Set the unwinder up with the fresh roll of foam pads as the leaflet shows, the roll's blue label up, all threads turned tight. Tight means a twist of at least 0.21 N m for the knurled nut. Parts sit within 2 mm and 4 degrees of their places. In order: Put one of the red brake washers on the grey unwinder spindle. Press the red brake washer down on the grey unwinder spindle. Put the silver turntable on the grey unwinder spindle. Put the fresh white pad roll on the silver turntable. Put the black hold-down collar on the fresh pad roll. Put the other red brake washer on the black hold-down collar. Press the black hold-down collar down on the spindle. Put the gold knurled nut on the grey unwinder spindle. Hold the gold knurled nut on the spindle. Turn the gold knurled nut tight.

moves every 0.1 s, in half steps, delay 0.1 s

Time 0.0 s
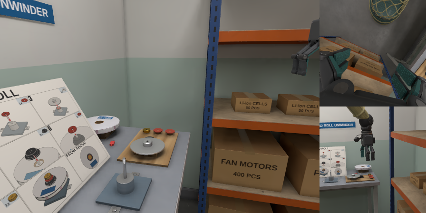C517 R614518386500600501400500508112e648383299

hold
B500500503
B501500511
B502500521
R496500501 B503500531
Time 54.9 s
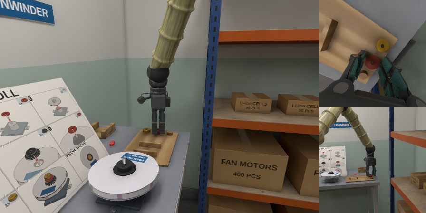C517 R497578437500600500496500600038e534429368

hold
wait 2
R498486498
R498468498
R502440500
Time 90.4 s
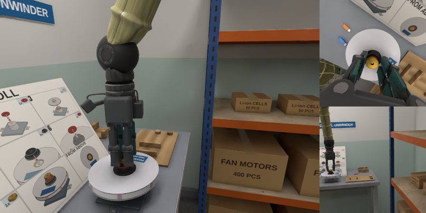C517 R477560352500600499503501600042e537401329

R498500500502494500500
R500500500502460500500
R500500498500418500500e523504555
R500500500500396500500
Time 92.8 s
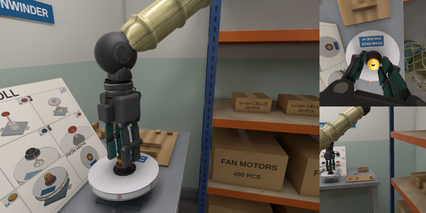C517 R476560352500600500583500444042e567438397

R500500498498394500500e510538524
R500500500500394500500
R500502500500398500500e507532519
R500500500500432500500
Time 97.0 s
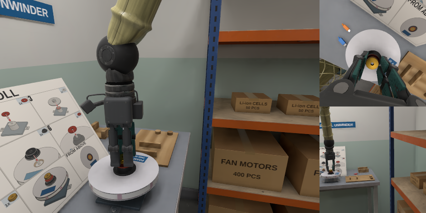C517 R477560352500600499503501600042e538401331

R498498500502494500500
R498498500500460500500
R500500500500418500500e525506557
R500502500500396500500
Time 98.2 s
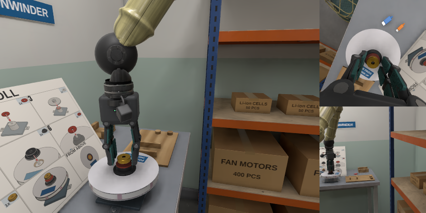C517 R477560352500600500401500488042e552410365

R498500500498394500500e531548572
R498500500498392500500
R500500502500392500500e530550564
R500500500500392500500
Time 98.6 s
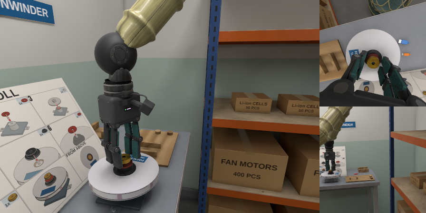C517 R476560352500600500440500420042e559420380

R500500498500392500500e522550550
R500500498498394500500
R500502500498394500500e519546542
R500502500500394500500
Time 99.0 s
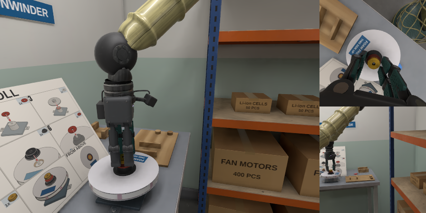C517 R476560352500600500517500401042e564430391

R500500500500392500500e516542535
R498498498500392500500
R498502498498392500500e512542528
R498502498498394500500
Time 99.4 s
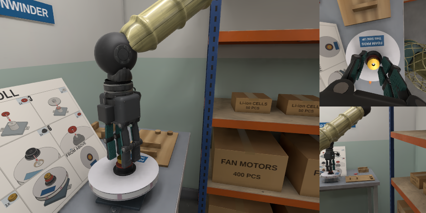C517 R476560352500600500583500444042e567439398

R500500500500396500500e512536524
R500498500500398502500
R500500500498398500500e509532520
R498502500500428500500
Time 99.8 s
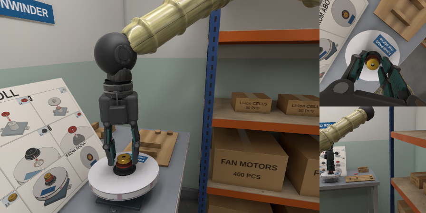C517 R476560352500600500598500520042e570447403

R498500500500470500500
hold
R500500498500500500477
R502500500
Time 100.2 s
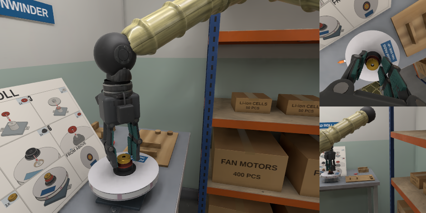C517 R476560352500600500586500550042e570450404

hold
R500500500
hold
hold
R500500500500544500500e501490496
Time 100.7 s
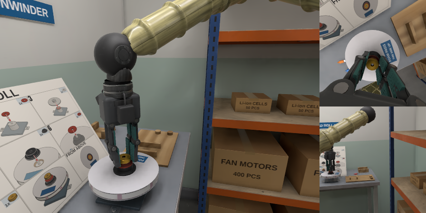C517 R476560352500600500586500550030e570450404

R500500500500590500500
R500500500502606500500e493470483
R498500498502604500500
R498500498502604500500e487466478
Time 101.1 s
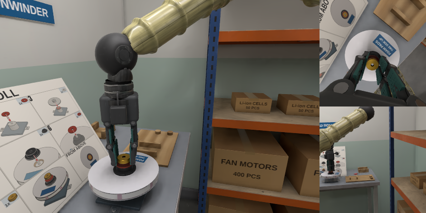C517 R476561352500600500600500500030e569446402

R496500497500606500500
R494500499500606500500e486462471
R494500499502606500500e485462469
R494500499502606500500
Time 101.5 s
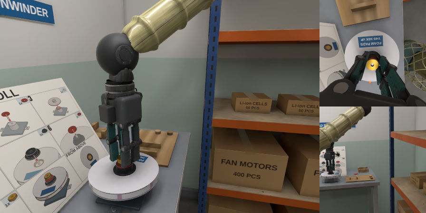C517 R477561352500600500570500428030e567438397

R494500501502606500500e482456463
R492500501502606500500
R493500503502606502500e479454456
R493500503504606503500e480454452
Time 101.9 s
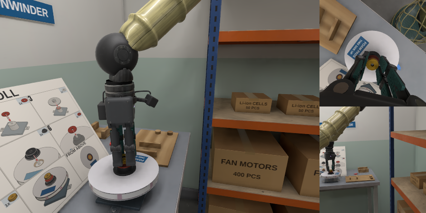C517 R477561352501600499498499400030e563429389

R495500505504608501500
R495500507504608501500e472448437
R495500507504606501500e468450434
R497500508504606499500e465450427
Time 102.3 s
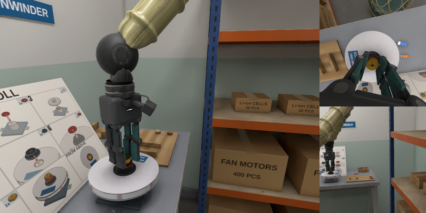C517 R477561351500600499427499432030e559419379

R497500508504606499500e464452421
R499500508504606499500
R499500508504604499500
R501500508504600499500e463466419
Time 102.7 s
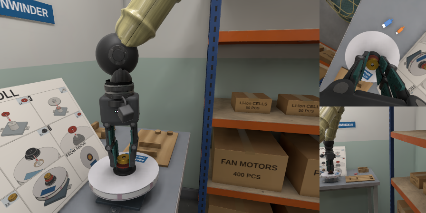C517 R477561351499600499400500505030e552410364

R503500509503594496500
R503500509503582496500
R505500507502570498500
R501500504502554498500
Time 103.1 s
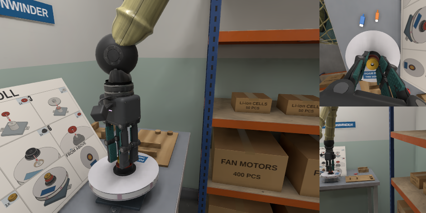C517 R477561352500600499426501568029e546404350

R502500502502540498500e485492467
R500500502502530498500
R500500502500522500500
R500500502500514500500
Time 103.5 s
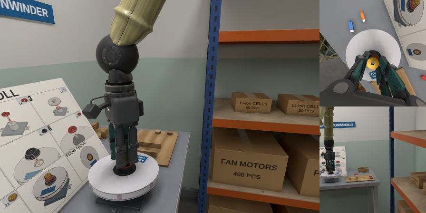C517 R477561352500600500451500587029e543403343

hold
hold
R500500502502504498521
hold
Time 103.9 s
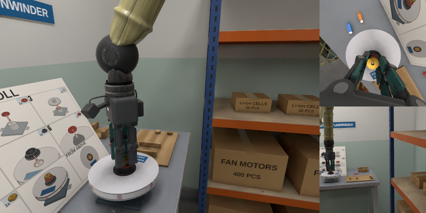C517 R477561352500600500456500590029e542402342

R500500500500502500500
hold
R500498500500500500504
R500488498
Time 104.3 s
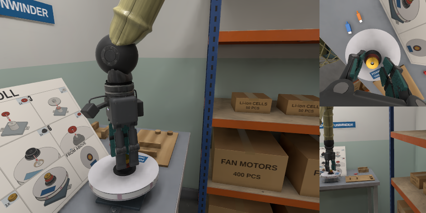C517 R477561352500600500457500590050e542402341

R500472498500500500511
R500446498
R500424500500500500512e552464492
R500414500e558462493
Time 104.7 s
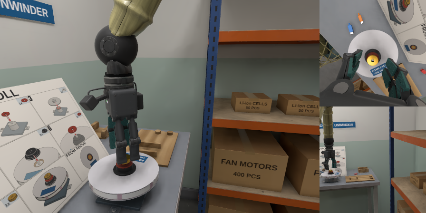C517 R477554352500600500457500590065e546399340

R500418500500500500505e554466493
R500438500
R500464498
R500484500
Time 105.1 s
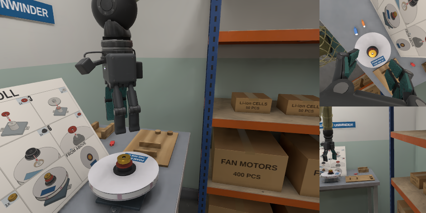C517 R477538352499600500457499590080e557391338

hold
hold
hold
R500500500
